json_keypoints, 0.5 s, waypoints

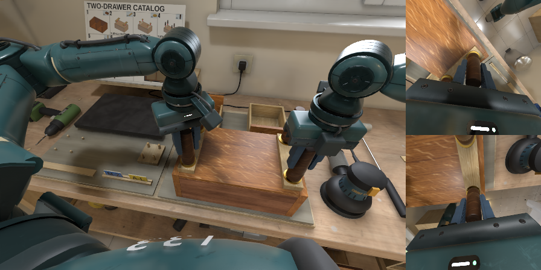R 412 -46 215, 1 0 -100, 37 -93 0, 29. L 344 194 217, -1 -1 -100, -76 65 0, 29. Base. Head 26 45. Camera 102 36 540, 63 31 -71, 44 -90 0
{"right": {"points": [411.3, -46.4, 334.5, 403.1, -22.8, 214.6, 421.2, -68.8, 214.5]}, "left": {"points": [345.3, 195.3, 336.6, 325.6, 210.3, 216.6, 363.2, 178.3, 216.6]}, "base": [0.0, 0.0, 0.000], "head": [0.455, 0.787]}

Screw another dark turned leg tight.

{"right": {"points": [410.8, -48.2, 333.4, 417.9, -40.5, 213.5, 403.1, -54.2, 213.4]}, "left": {"points": [346.4, 197.0, 335.5, 348.7, 205.9, 215.5, 342.2, 186.8, 215.6]}, "base": [-0.1, 0.2, 0.000]}
